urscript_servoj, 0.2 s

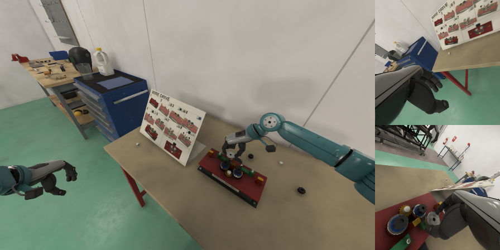R joints 58 52 -57 88 92 -62 -41, 509 -249 123, 1 0 -100, 42 91 1, 19, tips 16 23 124, 16 70 125, 6 44 63. L joints 68 89 -78 129 51 -54 54, 408 371 165, 0 1 -100, -100 0 0, 33, tips 16 -23 125, 24 -70 126, 7 -70 126. Torso joints 378. Base. Camera 132 -9 598, 79 -9 -61, -11 -99 0
servoj([1.0157, 0.9105, -1.0009, 1.5355, 1.6084, -1.0818, -0.7218]) # right
rq_move(205) # right
set_thumb([0.016, 0.023, 0.124]) # right
set_index([0.016, 0.070, 0.125]) # right
set_middle([0.006, 0.044, 0.063]) # right
servoj([1.1906, 1.5538, -1.3699, 2.2544, 0.8830, -0.9368, 0.9343]) # left
rq_move(168) # left
set_thumb([0.016, -0.023, 0.125]) # left
set_index([0.024, -0.070, 0.126]) # left
set_middle([0.007, -0.070, 0.126]) # left
set_torso([0.378])
set_base([0.000, 0.000, 0.0000])

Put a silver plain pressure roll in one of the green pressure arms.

servoj([1.0000, 0.9039, -1.0024, 1.5261, 1.6035, -1.0655, -0.7327]) # right
rq_move(244) # right
set_thumb([0.017, 0.044, 0.119]) # right
set_index([0.018, 0.051, 0.120]) # right
set_middle([0.006, 0.045, 0.063]) # right
servoj([1.1902, 1.5548, -1.3703, 2.2544, 0.8830, -0.9351, 0.9342]) # left
rq_move(169) # left
set_thumb([0.015, -0.023, 0.125]) # left
set_middle([0.007, -0.071, 0.126]) # left
